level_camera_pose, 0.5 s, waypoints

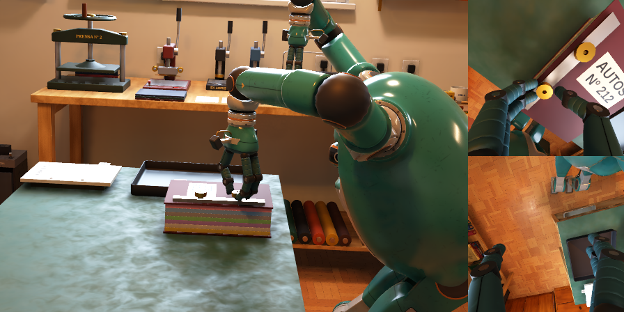R 190 257 1931, 0 100 0, -22 0 -98, 126, tips 0 -75 146, 12 74 147, -12 74 147. L 29 438 1395, -1 100 0, -65 -1 76, 26, tips 0 22 145, 12 -21 147, -12 -21 146. Base. Camera 538, 1 25 97, 100 -5 0
R547564733500600500478500402126t500500500i500500500m500500500 L507609599499600500435499576026t500500500i500500500m500500500 B500500500

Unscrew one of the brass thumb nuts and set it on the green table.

L507610598499600499405499531012t500492498i500508498m500506498
